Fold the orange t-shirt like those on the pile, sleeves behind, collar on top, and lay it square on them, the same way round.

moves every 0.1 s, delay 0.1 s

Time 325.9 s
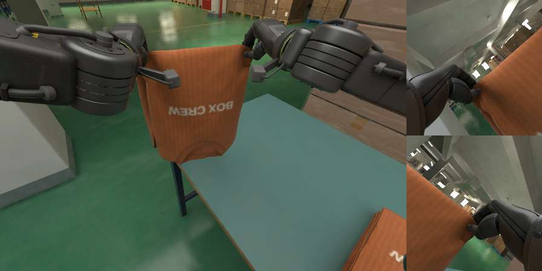C543 R527531357481567572483426565001t516538602i518552607m504549607r490540602l477542592e609544294 L469531348492567574508574433000t515461602i516447606m504451604r489457602l477455592e414494261 E490542

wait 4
B498500496
B493501489
B487502479
B480503469
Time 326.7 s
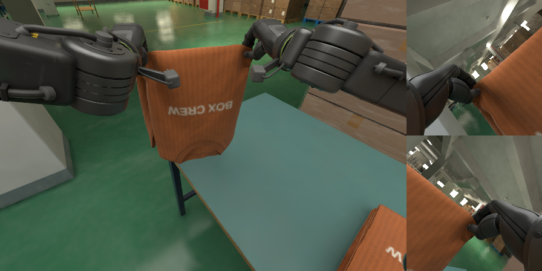C543 R527531357481567572483426565001t516538602i518552607m504549607r490540602l477542592e609544294 L469531347492567573508574433000t515461602i516447606m504451604r489457602l477455592e414494260 E490542

B474504460
B469505452
B465506444
B460507436
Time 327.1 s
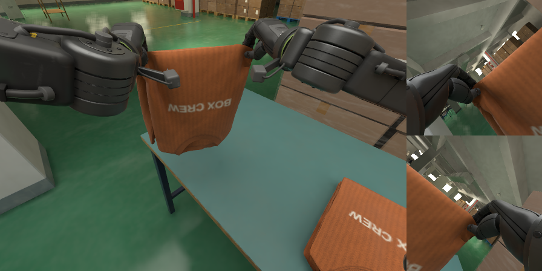C543 R527531357481567572483426565001t516538602i518553607m504549607r490540602l477542592e607544298 L469531347492567574508574433000t516461602i516447606m504451604r489457602l477455592e413494260 E490542

B456508430
B453508425
B450509421
L499499498m500509496 B448510418
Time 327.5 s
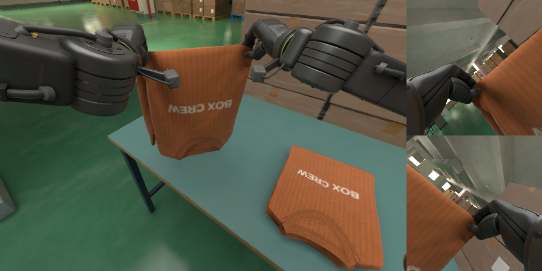C543 R527531357481567572483426565001t515537602i518552607m504549607r490540603l477542592e606544299 L469531347491567574508574433000t516461602i516447606m504451604r489457602l477455592e412494260 E490542

B447511416
Rt503530481 B447510415
B448510416
B449510418
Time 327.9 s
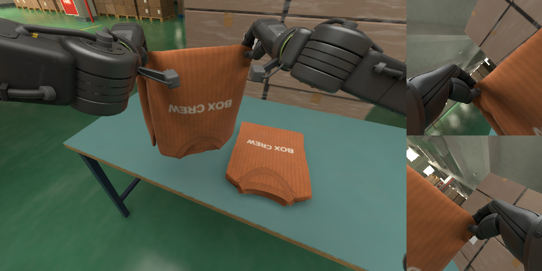C543 R527531357481567572483426564001t515537602i518552607m504550607r490540603l477542592e606544300 L469531348491567574508574433000t516460602i516447606m504452604r489457602l477455592e412494261 E490542

B450510420
B452509424
B456508430
Rm500485492l500499500 B460507436
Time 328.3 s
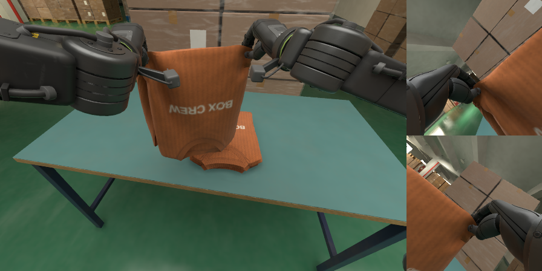C542 R527531358481567572483426564001t514537602i518552607m504550607r490541603l477542592e606544299 L469531348491567574508574433000t517460601i516447606m504452604r489457602l477455592e412494261 E490542

Ll500501500 B464506442
B468505450
B474504459
B480503468
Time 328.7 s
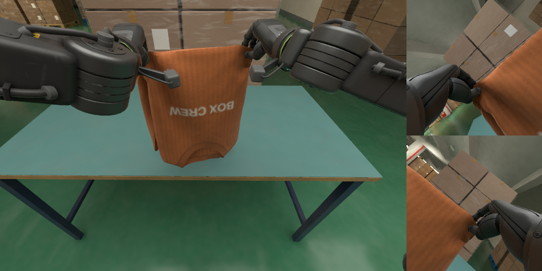C542 R527531358481567572483426565001t514537602i518552607m499549607r489541603l477541592e607544298 L469531348491567574508574433000t517460601i516447606m504452604r489457602l477456592e413494262 E490542

B486502478
B492501488
hold
hold
